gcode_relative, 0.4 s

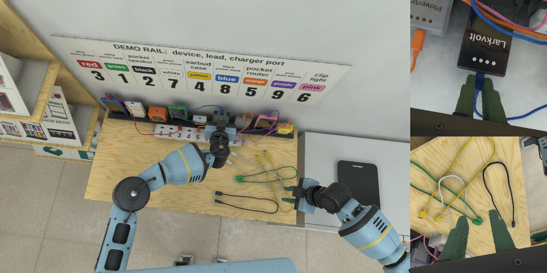R 460 -270 129, 8 42 -90, -98 18 0, 30. L 738 -1 165, 90 -1 -43, 1 100 0, 11. Base. Camera 339 19 1123, 30 3 -95, 11 -99 0

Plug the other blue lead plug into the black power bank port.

T2 G91 G1 X1.0 Y0.2 Z4.7 A-0.1 B-0.7 C0.1 S0.1
